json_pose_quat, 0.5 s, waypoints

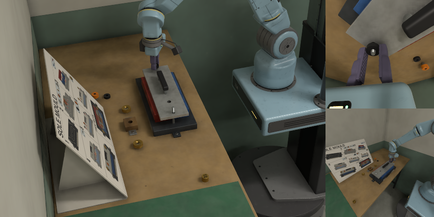R 507 2 85, 1 0 -100, 51 86 1, 21. Base. Camera 808 1521 1106, -16 -77 -62, -97 24 -4
{"arm": {"position": [0.507, 0.002, 0.085], "rotation": [0.004, 0.265, 0.964, 0.002], "gripper": 0.021}, "base": [0.000, 0.000, 0.000]}

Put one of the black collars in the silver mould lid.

{"arm": {"position": [0.507, 0.003, 0.075], "gripper": 0.000}}
